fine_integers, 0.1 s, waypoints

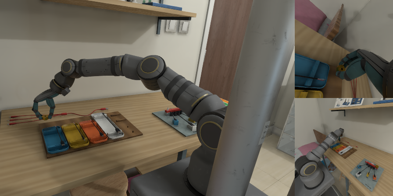R 593 330 58, 0 0 -100, 44 90 0, 18, tips 13 23 105, 21 53 105, 5 55 105. Base. Camera -179 406 409, 77 -54 -33, -55 -83 9
59312,33020,5825,7014,30579,34,1836,1307,2302,10453,2059,5267,10540,504,5530,10499,0,0,0

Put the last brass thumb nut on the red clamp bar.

59093,31704,7536,7021,30581,31,430,1388,3364,10161,1975,4813,10419,467,4929,10296,0,53,0
